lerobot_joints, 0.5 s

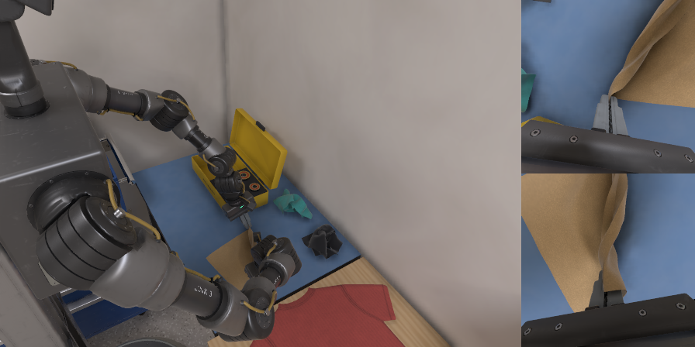R joints 33 13 -53 64 -56 -42 11, 488 -80 24, 9 25 -96, 100 -2 9, 2. L joints 61 16 -116 61 -29 -12 45, 562 140 22, 24 -21 -95, -97 -2 -24, 2. Torso joints 931. Base. Camera 88 -672 1072, 41 64 -65, 85 -52 3
{"right_j1.pos": 32.8, "right_j2.pos": 12.8, "right_j3.pos": -53.3, "right_j4.pos": 63.8, "right_j5.pos": -55.5, "right_j6.pos": -41.7, "right_j7.pos": 11.0, "right_grip.pos": 2, "left_j1.pos": 60.6, "left_j2.pos": 15.7, "left_j3.pos": -115.8, "left_j4.pos": 61.0, "left_j5.pos": -28.7, "left_j6.pos": -11.5, "left_j7.pos": 44.6, "left_grip.pos": 2, "t1.pos": 931.0, "forward.pos": 0.0, "left.pos": 0.0, "turn_left.pos": 0.0}

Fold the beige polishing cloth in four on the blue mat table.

{"right_j1.pos": 33.5, "right_j2.pos": 11.9, "right_j3.pos": -53.5, "right_j4.pos": 61.7, "right_j5.pos": -55.6, "right_j6.pos": -41.6, "right_j7.pos": 10.5, "right_grip.pos": 0, "left_j1.pos": 60.2, "left_j2.pos": 14.2, "left_j3.pos": -116.0, "left_j4.pos": 57.5, "left_j5.pos": -28.8, "left_j6.pos": -9.9, "left_j7.pos": 43.7, "left_grip.pos": 2, "t1.pos": 930.8, "forward.pos": 0.1, "left.pos": 0.0, "turn_left.pos": 0.0}
